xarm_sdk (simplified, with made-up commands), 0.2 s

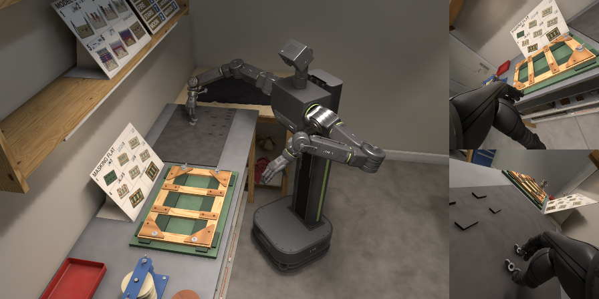R 399 -579 55, 0 0 -100, 65 76 0, 28, tips 12 19 105, 20 60 105, 5 59 106, -8 34 55, -18 33 50. L 421 330 226, 0 0 -100, -96 26 0, 81, tips 13 10 103, 18 -89 104, 3 -90 105, -11 -90 102, -24 -88 86. Base. Camera 1125 1256 1243, -36 -71 -60, -88 48 -3
right.set_servo_cartesian([398.9, -578.8, 54.9, 179.9, -0.1, 139.7])
right.set_gripper_position(296)
right.move_thumb(12.0, 18.8, 104.7)
right.move_index(20.2, 59.6, 105.4)
right.move_middle(4.9, 59.5, 105.6)
right.move_ring(-8.2, 33.8, 55.3)
right.move_little(-17.9, 32.8, 50.0)
left.set_servo_cartesian([421.4, 329.8, 226.4, 179.9, 0.1, -105.2])
left.set_gripper_position(850)
left.move_thumb(12.6, 10.3, 103.3)
left.move_index(17.7, -89.0, 104.3)
left.move_middle(3.4, -89.5, 105.2)
left.move_ring(-10.5, -90.1, 102.1)
left.move_little(-23.7, -87.9, 85.7)
base.move(0.0, 0.0, 0.0)

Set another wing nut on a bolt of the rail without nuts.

right.set_servo_cartesian([398.6, -578.1, 51.0, 180.3, 0.1, 139.8])
right.move_thumb(12.2, 18.9, 104.7)
right.move_index(20.3, 60.2, 105.1)
right.move_middle(4.9, 59.1, 105.6)
right.move_little(-17.8, 32.8, 49.6)
left.set_servo_cartesian([421.0, 330.0, 226.4, 179.9, 0.1, -105.2])
base.move(-0.2, -0.1, 0.0)
